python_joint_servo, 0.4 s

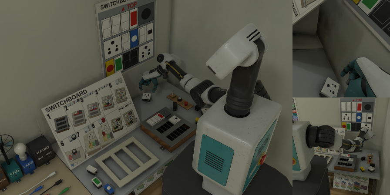R joints 48 25 49 50 -70 -51, 633 -394 72, 8 6 -99, 85 51 10, 34, tips 15 13 124, 15 81 125, 6 44 74, -10 40 66, -21 39 60. Torso joints 368. Base. Camera -187 604 1051, 50 -60 -63, -77 -64 0
arm.servo_j([0.838, 0.442, 0.857, 0.871, -1.215, -0.888])
arm.gripper.move(0.034)
arm.move_thumb(0.015, 0.013, 0.124)
arm.move_index(0.015, 0.081, 0.125)
arm.move_middle(0.006, 0.044, 0.074)
arm.move_ring(-0.010, 0.040, 0.066)
arm.move_little(-0.021, 0.039, 0.060)
torso.move(0.368)
base.move(0.000, 0.000, 0.000)

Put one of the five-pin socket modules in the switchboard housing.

arm.servo_j([0.861, 0.431, 0.778, 0.872, -1.179, -0.944])
arm.move_middle(0.007, 0.044, 0.075)
arm.move_ring(-0.010, 0.040, 0.067)
